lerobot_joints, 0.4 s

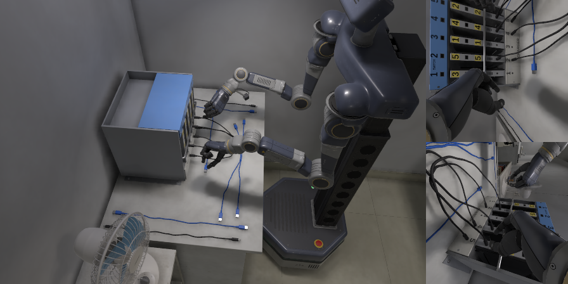R joints 1 12 4 91 48 -65 -120, 561 -116 150, 78 3 -63, -2 100 2, 8, tips 15 30 125, 15 64 125, 7 43 73, -10 41 63, -22 40 58. L joints -6 3 -3 106 -3 -54 -49, 522 168 151, 48 43 -77, -70 71 -4, 9, tips 15 -29 124, 15 -64 125, 6 -43 74, -10 -40 66, -22 -39 59. Torso joints 630. Base. Camera 391 948 1234, 8 -63 -77, -99 -11 -2
{"right_j1.pos": 0.9, "right_j2.pos": 12.2, "right_j3.pos": 4.2, "right_j4.pos": 90.9, "right_j5.pos": 47.6, "right_j6.pos": -64.8, "right_j7.pos": -119.6, "right_grip.pos": 9, "right_thumb_x.pos": 15.4, "right_thumb_y.pos": 29.9, "right_thumb_z.pos": 124.8, "right_index_x.pos": 15.1, "right_index_y.pos": 63.6, "right_index_z.pos": 125.5, "right_middle_x.pos": 6.5, "right_middle_y.pos": 43.0, "right_middle_z.pos": 72.7, "right_ring_x.pos": -10.2, "right_ring_y.pos": 41.1, "right_ring_z.pos": 63.5, "right_little_x.pos": -21.9, "right_little_y.pos": 39.6, "right_little_z.pos": 58.3, "left_j1.pos": -5.6, "left_j2.pos": 2.6, "left_j3.pos": -3.3, "left_j4.pos": 106.1, "left_j5.pos": -2.6, "left_j6.pos": -54.4, "left_j7.pos": -49.0, "left_grip.pos": 10, "left_thumb_x.pos": 15.0, "left_thumb_y.pos": -29.5, "left_thumb_z.pos": 124.5, "left_index_x.pos": 15.4, "left_index_y.pos": -64.3, "left_index_z.pos": 125.3, "left_middle_x.pos": 6.4, "left_middle_y.pos": -43.4, "left_middle_z.pos": 74.3, "left_ring_x.pos": -10.0, "left_ring_y.pos": -40.3, "left_ring_z.pos": 65.6, "left_little_x.pos": -21.6, "left_little_y.pos": -38.9, "left_little_z.pos": 59.3, "t1.pos": 630.4, "forward.pos": 0.0, "left.pos": 0.0, "turn_left.pos": 0.0}

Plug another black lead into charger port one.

{"right_j1.pos": 0.4, "right_j2.pos": 12.9, "right_j3.pos": 3.8, "right_j4.pos": 90.3, "right_j5.pos": 47.4, "right_j6.pos": -64.8, "right_j7.pos": -119.2, "right_grip.pos": 9, "right_thumb_x.pos": 14.9, "right_thumb_y.pos": 30.1, "right_thumb_z.pos": 124.9, "right_index_x.pos": 14.8, "right_index_y.pos": 63.9, "right_index_z.pos": 125.4, "right_middle_x.pos": 6.5, "right_middle_y.pos": 44.0, "right_middle_z.pos": 74.3, "right_ring_x.pos": -9.9, "right_ring_y.pos": 40.1, "right_ring_z.pos": 65.5, "right_little_x.pos": -20.7, "right_little_y.pos": 38.6, "right_little_z.pos": 59.8, "left_j1.pos": -7.4, "left_j2.pos": 1.1, "left_j3.pos": -4.2, "left_j4.pos": 107.6, "left_j5.pos": -20.7, "left_j6.pos": -59.3, "left_j7.pos": -26.5, "left_grip.pos": 10, "left_thumb_x.pos": 14.9, "left_thumb_y.pos": -29.5, "left_thumb_z.pos": 124.5, "left_index_x.pos": 15.0, "left_index_y.pos": -64.3, "left_index_z.pos": 125.0, "left_middle_x.pos": 6.4, "left_middle_y.pos": -43.4, "left_middle_z.pos": 74.3, "left_ring_x.pos": -10.0, "left_ring_y.pos": -40.3, "left_ring_z.pos": 65.2, "left_little_x.pos": -21.4, "left_little_y.pos": -38.9, "left_little_z.pos": 59.4, "t1.pos": 630.4, "forward.pos": 0.1, "left.pos": 0.0, "turn_left.pos": 0.0}
